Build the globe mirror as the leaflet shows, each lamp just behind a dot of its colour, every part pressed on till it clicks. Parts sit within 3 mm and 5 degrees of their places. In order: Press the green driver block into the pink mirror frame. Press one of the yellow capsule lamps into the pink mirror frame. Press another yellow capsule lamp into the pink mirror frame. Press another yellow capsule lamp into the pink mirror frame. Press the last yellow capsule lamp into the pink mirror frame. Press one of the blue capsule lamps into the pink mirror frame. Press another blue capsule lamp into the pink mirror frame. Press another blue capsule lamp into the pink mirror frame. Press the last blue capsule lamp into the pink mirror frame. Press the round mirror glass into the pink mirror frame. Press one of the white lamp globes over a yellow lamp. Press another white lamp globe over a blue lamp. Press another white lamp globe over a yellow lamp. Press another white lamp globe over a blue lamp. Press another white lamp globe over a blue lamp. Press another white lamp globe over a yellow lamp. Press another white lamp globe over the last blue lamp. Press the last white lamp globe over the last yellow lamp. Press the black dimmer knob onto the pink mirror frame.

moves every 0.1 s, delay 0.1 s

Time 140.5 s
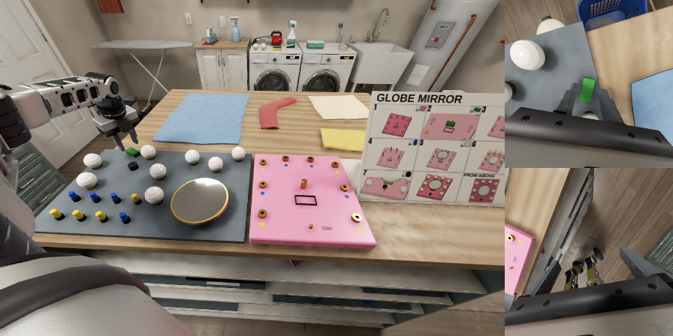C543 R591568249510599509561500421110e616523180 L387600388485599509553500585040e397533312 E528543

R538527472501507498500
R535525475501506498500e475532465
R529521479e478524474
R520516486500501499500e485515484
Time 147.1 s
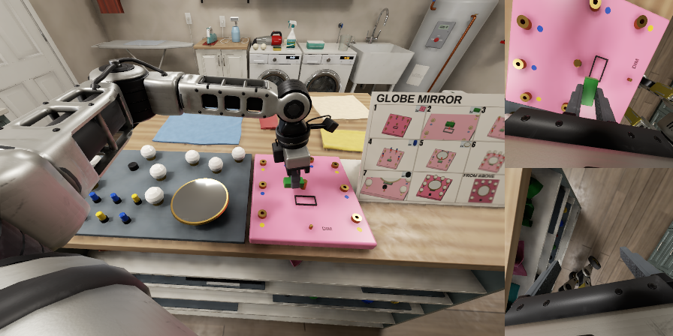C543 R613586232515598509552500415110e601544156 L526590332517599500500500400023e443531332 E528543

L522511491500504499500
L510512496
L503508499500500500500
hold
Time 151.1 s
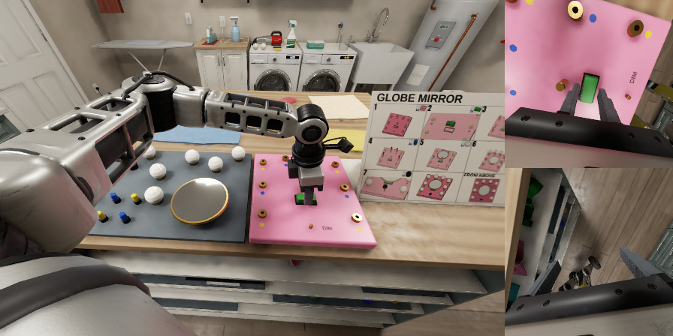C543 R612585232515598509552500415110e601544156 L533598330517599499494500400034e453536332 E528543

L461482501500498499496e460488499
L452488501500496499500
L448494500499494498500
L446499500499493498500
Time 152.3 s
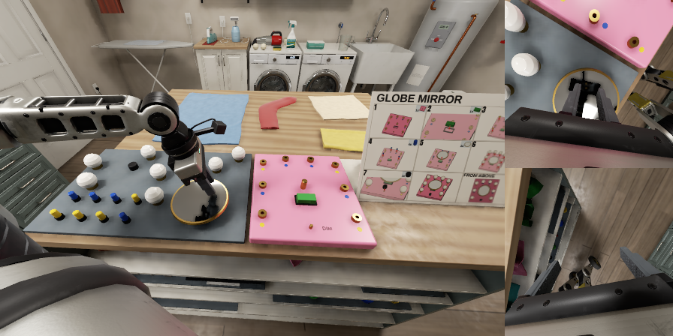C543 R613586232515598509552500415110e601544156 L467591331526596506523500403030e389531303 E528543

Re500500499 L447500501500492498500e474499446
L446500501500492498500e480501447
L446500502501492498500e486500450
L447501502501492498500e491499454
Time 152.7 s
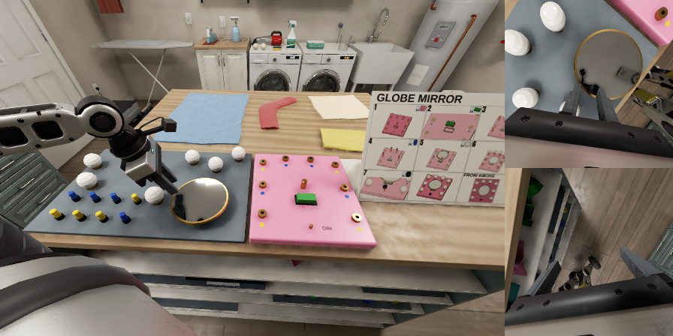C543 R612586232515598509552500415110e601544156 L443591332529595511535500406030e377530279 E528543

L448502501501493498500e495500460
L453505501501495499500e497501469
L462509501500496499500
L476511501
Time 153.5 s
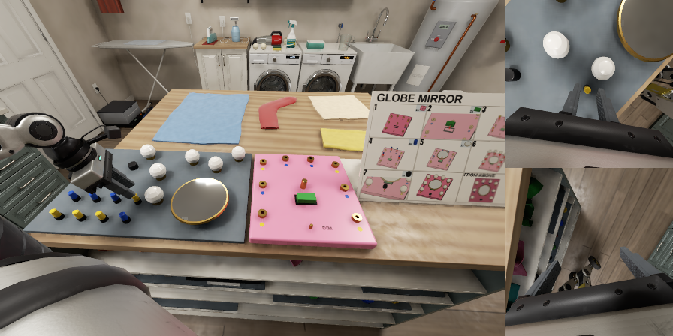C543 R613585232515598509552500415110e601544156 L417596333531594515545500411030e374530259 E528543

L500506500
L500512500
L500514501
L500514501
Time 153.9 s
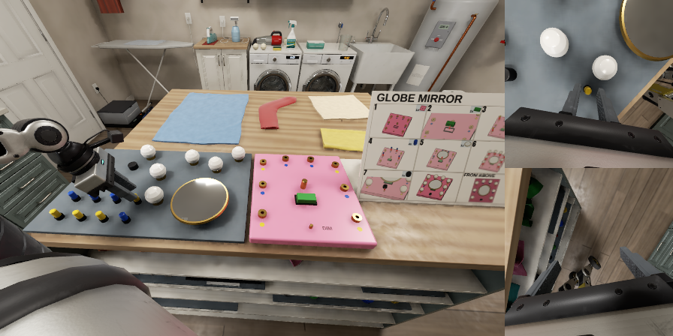C543 R613585232515598509552500415110e601544156 L417601333531594515545500411030e374530260 E528543

L500510501
L500506500
L500503500
hold
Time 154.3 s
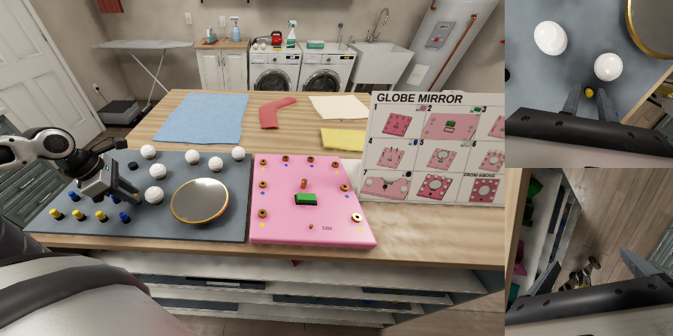C543 R613585232515598509552500415110e601544156 L417604333531594515545500411030e374530261 E528543

hold
L500500500501500500470
hold
L500500499500500500500
hold
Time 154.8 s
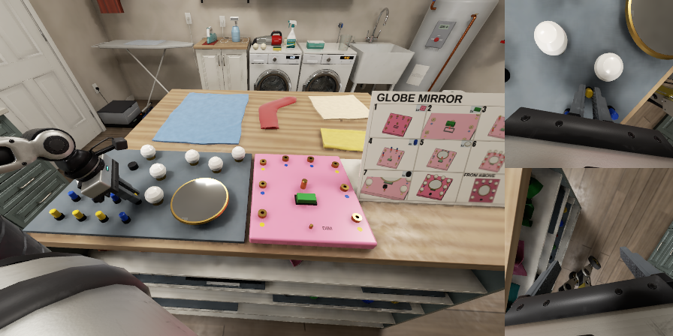C543 R613585232515598509552500415110e601544156 L417604333531594516545500411013e374530261 E528543

hold
hold
L500490500
L502478500e500502494
L510467499e499501496
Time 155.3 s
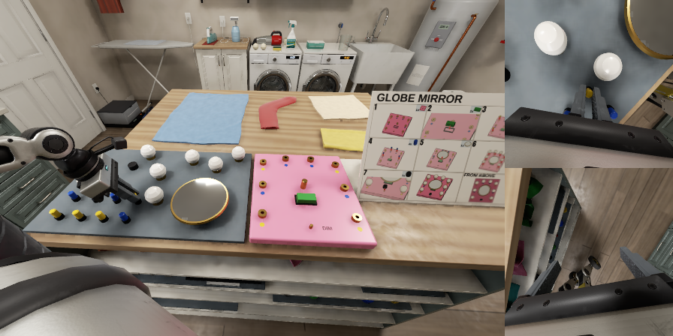C543 R613585232515598509552500415110e601544156 L417601333530594516545500411012e374530259 E528543

L522463498e499499501
L536472496e500500511
L547484495
L553493494
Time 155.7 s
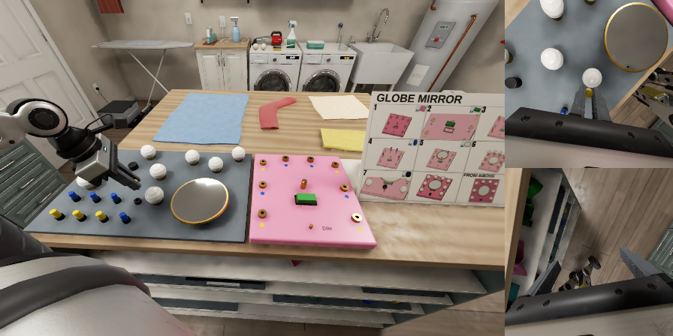C543 R612586232515598509552500415110e601544156 L429587332530594516545500411012e374530264 E528543

L554498494
L554500494
L555500494
L555500494
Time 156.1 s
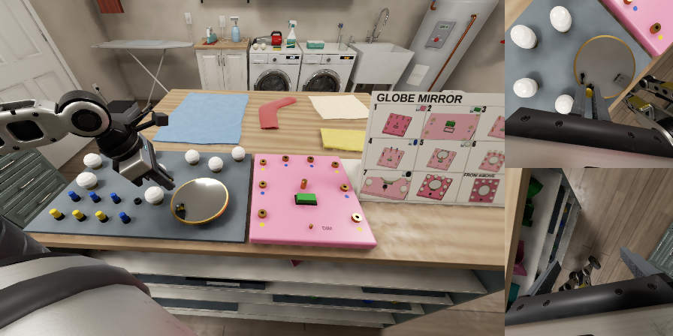C543 R613586232515598509552500415110e601544156 L450586329530594516545500411012e376529277 E528543

L554500494
L554500494
L554500494
L554500494e545501552
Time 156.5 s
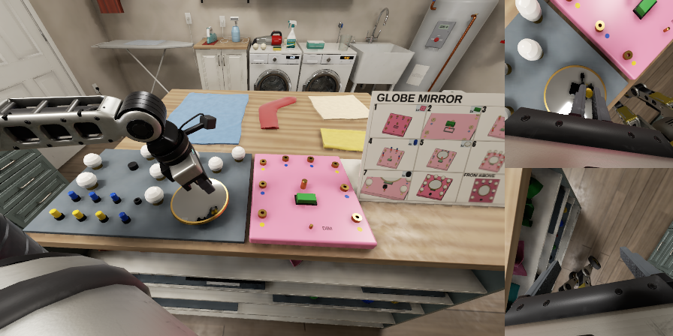C543 R613585232515598509552500415110e601544156 L474587326530594516545500411012e387531301 E528543

L554500494e551498547
L554500494
L554500494
L554500494
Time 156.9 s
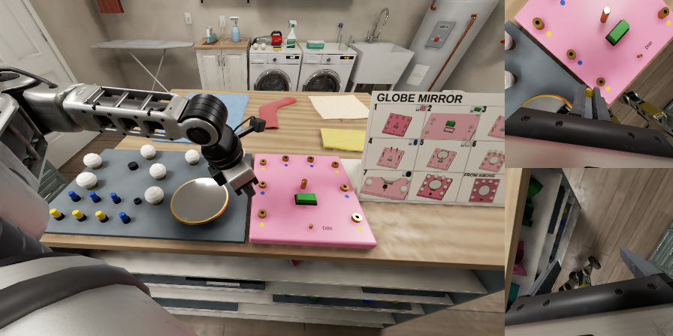C543 R612585232515598509552500415110e601544156 L498587323530594516545500411012e410531322 E528543

L554500494
L554500494
L554499493e556498510
L554499493e557497504
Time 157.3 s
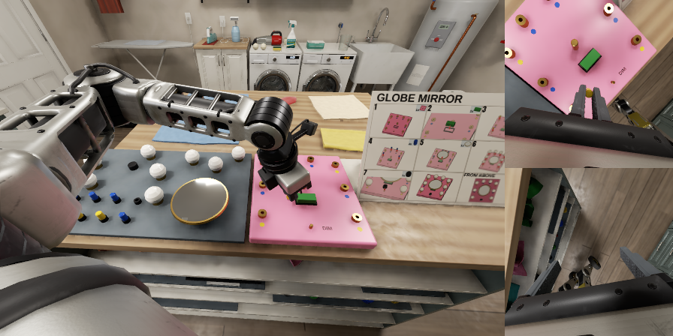C543 R612585232515598509552500415110e601544156 L523587320530594515545500411012e436533331 E528543

L554500494e556501499
L553500494e552502495
L552502494e550503491
L545507495e544503489
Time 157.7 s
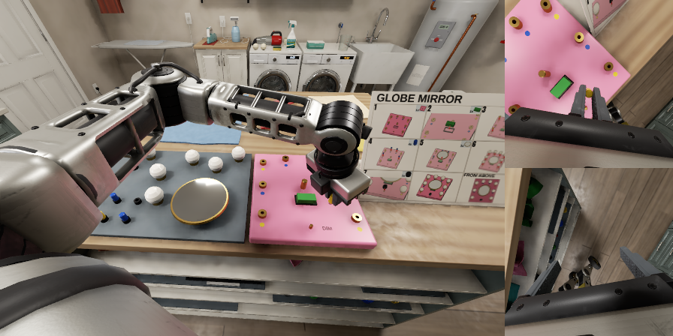C543 R612586232515598509552500415110e601544156 L547587317530594515545500411012e462533331 E528543

L535513497
L521515499
L509514500
L502508501
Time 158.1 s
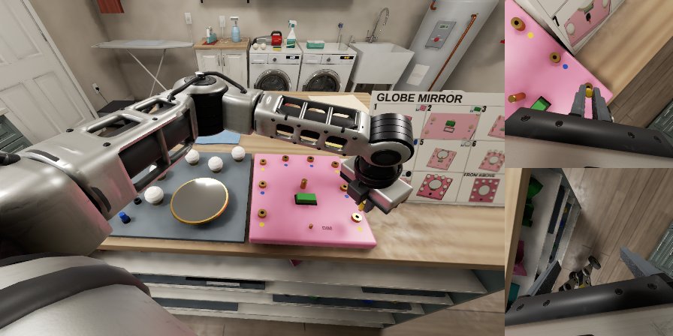C543 R612585232515598509552500415110e601544156 L562591315530594515545500411012e476535327 E528543

hold
L499501500
hold
hold
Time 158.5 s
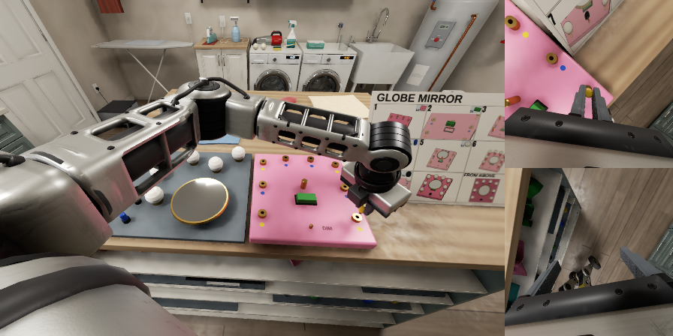C543 R613585232515598509552500415110e601544156 L563594315531594515545500411012e477536326 E528543

hold
L500502500
L499505500
L499507500
L500506500
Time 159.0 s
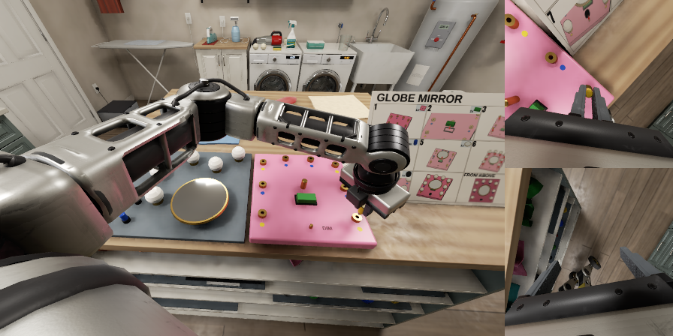C543 R613585232515598509552500415110e601544156 L563595315531594515545500411012e477537326 E528543

L500505500
L500504499
L500503500
L500502500
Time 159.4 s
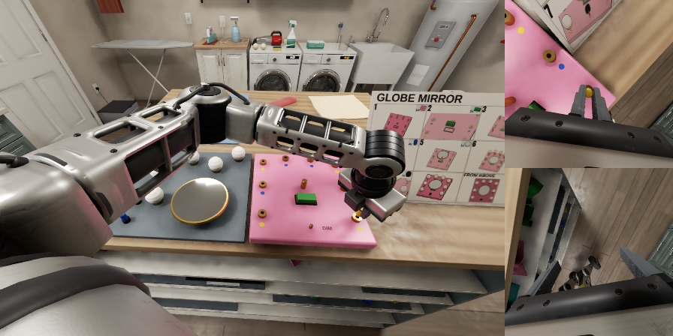C543 R612585232515598509552500415110e601544156 L563597315531594515545500411012e477538326 E528543

L500502500
L500503500
hold
hold
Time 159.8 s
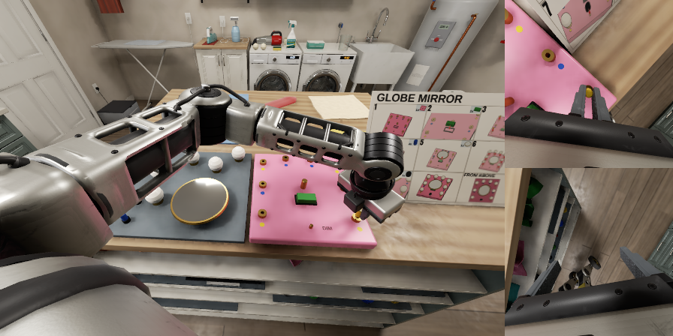C543 R613585232515598509552500415110e601544156 L563598315531594515545500411012e477539326 E528543

hold
L500504500
L500508500
L500509500
L500511500
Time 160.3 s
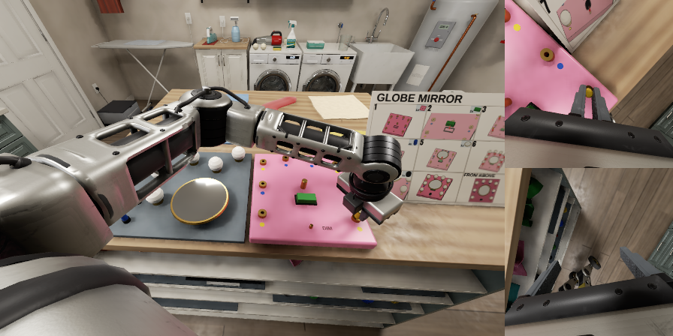C543 R613585232515598509552500415110e601544156 L563599315531594516545500411012e477540326 E528543

L500513500
L500515500
hold
hold
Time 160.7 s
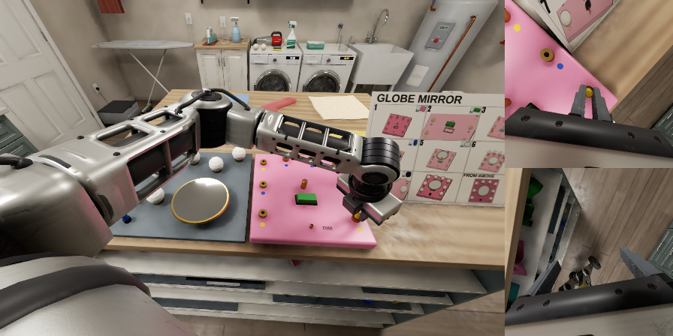C543 R613585232515598509552500415110e602544157 L563600316532593516545500411012e477540326 E528543

L500508500
L500502500
L500501500
L500501500500500500511
hold
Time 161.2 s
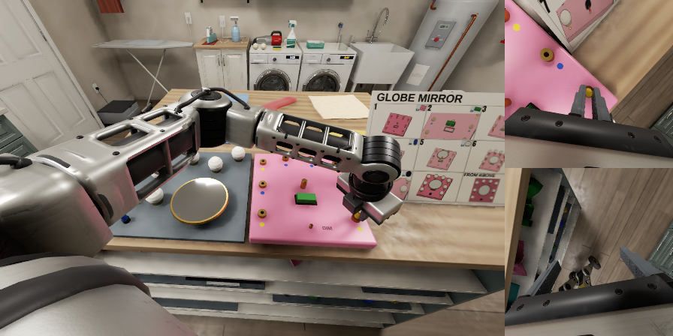C543 R612585232515598509552500415110e601544156 L563600315531594516545500411012e477540326 E528543

L500498500
L498489500
L493481501
L477479505e479485509
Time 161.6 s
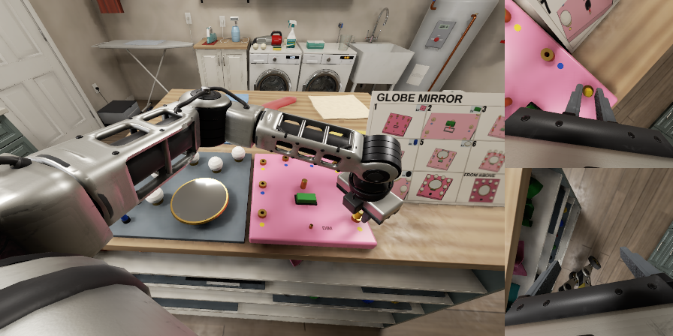C543 R612585232515598509552500415110e601544156 L562597315531594516545500411023e475538327 E528543

L461481509500500500507
L452488512
L448495512500501500500
L447499512500502499500
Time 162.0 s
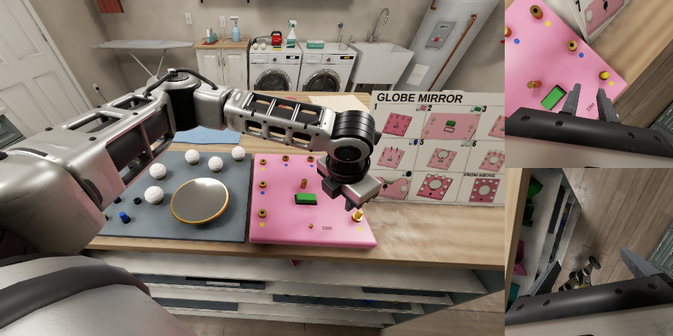C543 R613585232515598509552500415110e601544156 L545590319532594516545500411030e455534332 E528543

L446501512500502499500e441497499
L446501511501502499500
L446500510501502499500
L446501509500502499500
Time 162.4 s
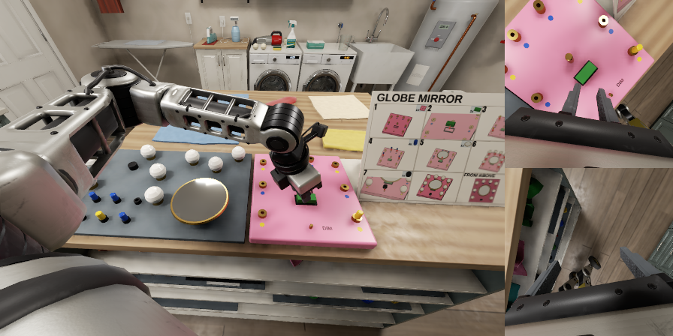C543 R613585232515598509552500415110e601544156 L524590324534593516542500409030e435533331 E528543

L446500509500502499500
L446500507501501499500
L447500506501501499500
L446500505500502499500
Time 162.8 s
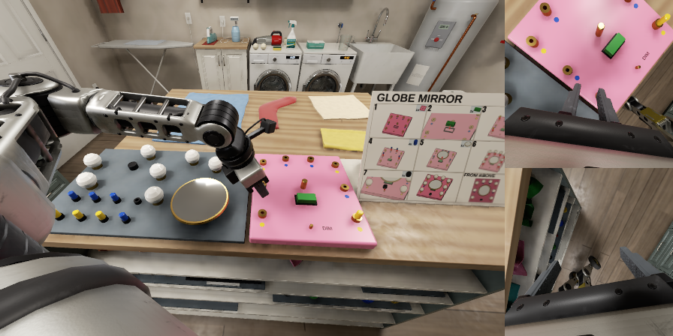C543 R613585232515598509552500415110e601544156 L497590328537592516540500408030e402533316 E528543

L446500504500502499500
L446500503501502499500
L446500502501502498500
L446501500
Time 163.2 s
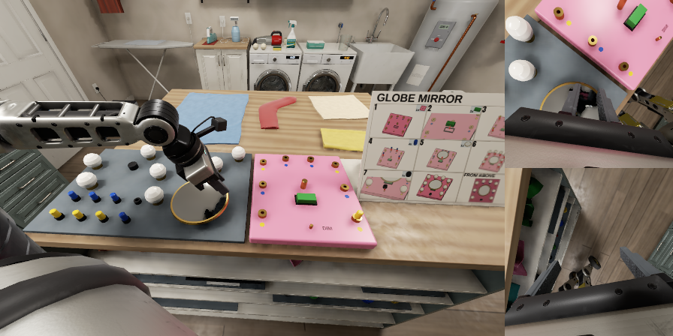C543 R613585232515598509552500415110e601544156 L476589330539591516537500407030e386531299 E528543

L445500499500501499500e478496444
L446500497500502499500e483499445
L446500496501502499500e490500448
L446501495501502499500e494499452
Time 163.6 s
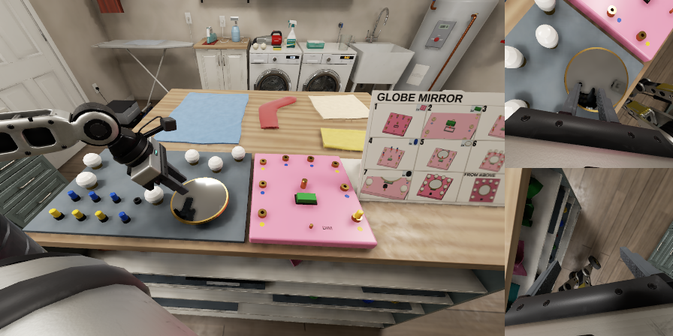C543 R613585232515598509552500415110e601544156 L451589330542590515535500406030e375529273 E528543

L446500494501502499500e499500459
L446500493500502499500e500502463
L446500491500502499500
L447500490501502499500
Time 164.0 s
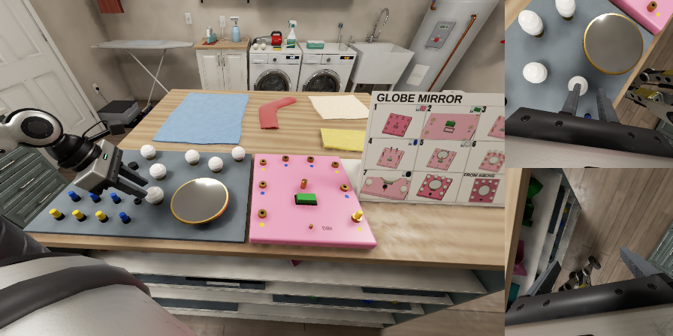C543 R612586232515598509552500415110e601544156 L427589327544588515533500406030e374530254 E528543

L447501489501502499500
L447502489500502499500
L449504489500502499500
L455508490
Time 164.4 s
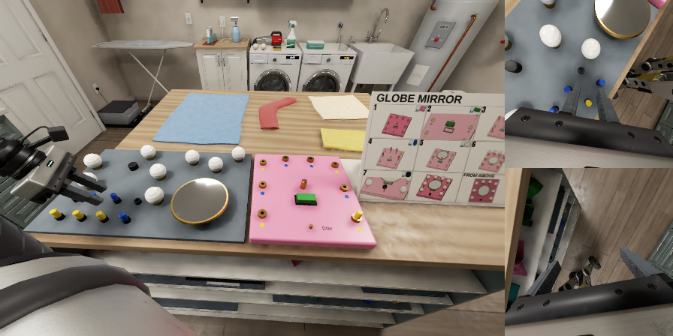C543 R612586232515598509552500415110e601544156 L403590323547587515530500405030e375531243 E528543

L463511492500501500500
L477513495
L489513498
L496508500
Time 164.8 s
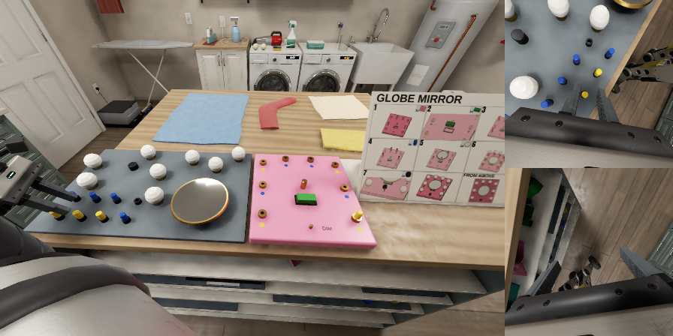C543 R613586232515598509552500415110e601544156 L387595319548587514529500404030e375533242 E528543

hold
hold
L500500500
L500501500
L501506501e500505501
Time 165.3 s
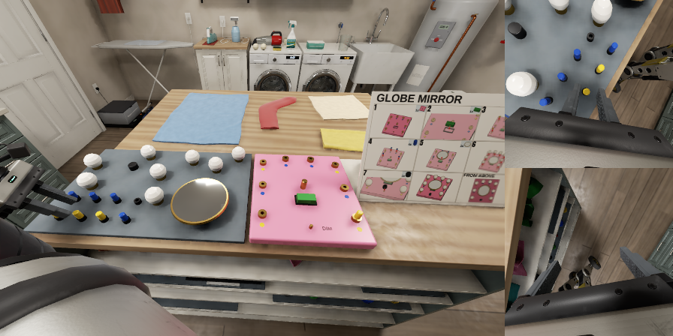C543 R613586232515598509552500415110e601544156 L386596319548587514529500404030e375533243 E528543

L501511502
L501514502
L501514501
L500510500
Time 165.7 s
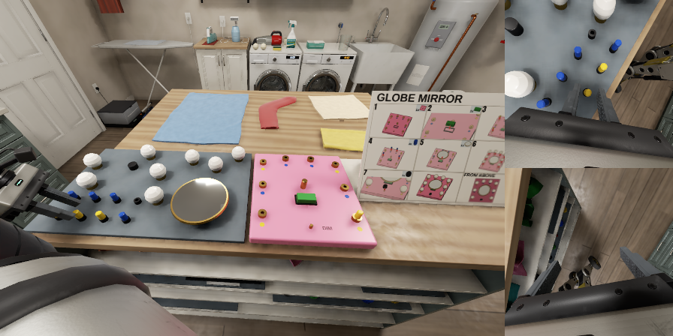C543 R613585232515598509552500415110e601544156 L386600320548587514529500404030e375535244 E528543

L499506500
L500503500
hold
hold
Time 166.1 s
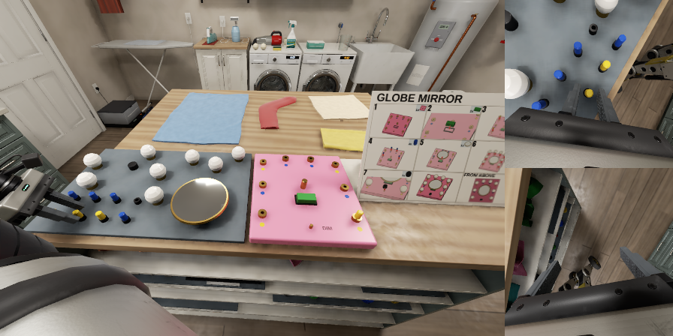C543 R613585232515598509552500415110e601544156 L386603320548587514529500404030e375536244 E528543

L500500500500500500469
hold
hold
hold
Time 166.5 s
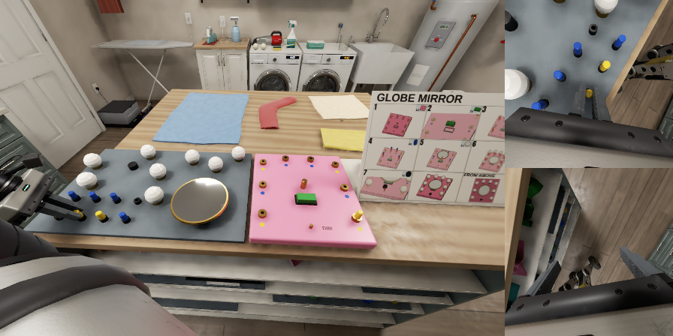C543 R613585232515598509552500415110e601544156 L386603320548587514529500404012e375536244 E528543

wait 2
L500490500
L503479501
L515471503
L528469507
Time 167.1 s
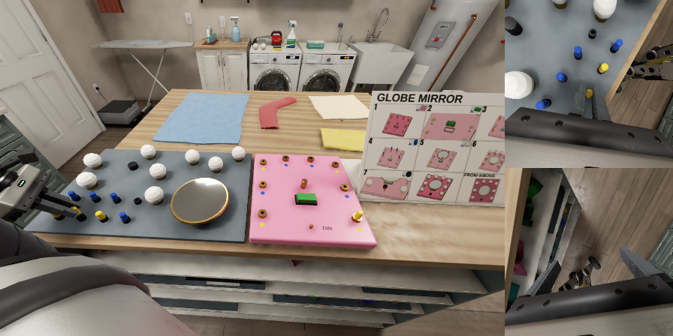C543 R613585232515598509552500415110e601544156 L387599320547587514529500404012e375534244 E528543

L540475510
L548483513
L551489514
L551494513e496500518
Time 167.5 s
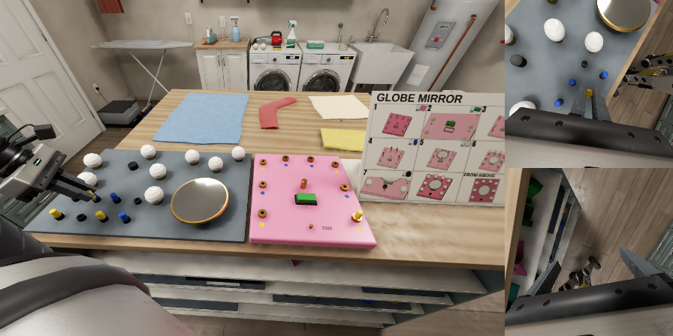C543 R612585232515598509552500415110e601544156 L406587325547587514529500404012e375530247 E528543

L552497513e497501523
L552499514e497499528
L552499514e499498534
L552500514e501500540
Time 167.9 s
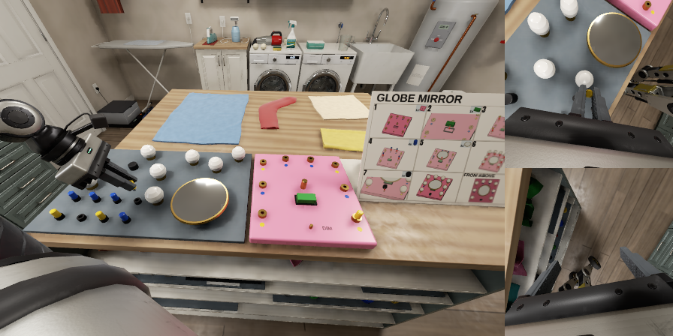C543 R613586232515598509552500415110e601544156 L429586331547587514529500404012e374530260 E528543

L552500514
L552500514
L552500513
L552499513
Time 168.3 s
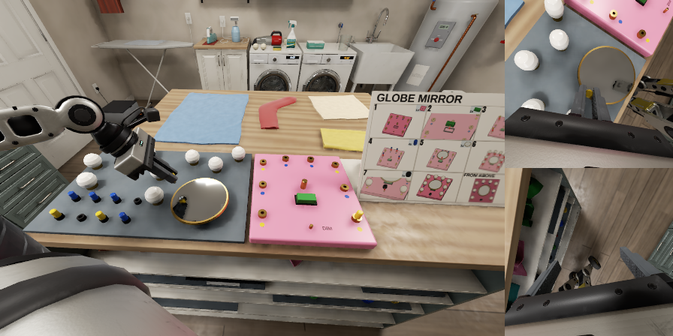C543 R613585232515598509552500415110e601544156 L453586337547587514528500404012e377530281 E528543

L551499514
L551500514
L552500514
L552500514
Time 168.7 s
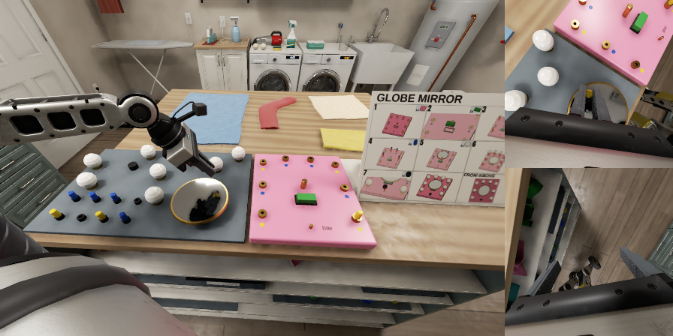C543 R613586232515598509552500415110e601544156 L473586342548587514528500404012e385531298 E528543

L551500514
L551500514e541501538
L552499513e543498534
L552499514
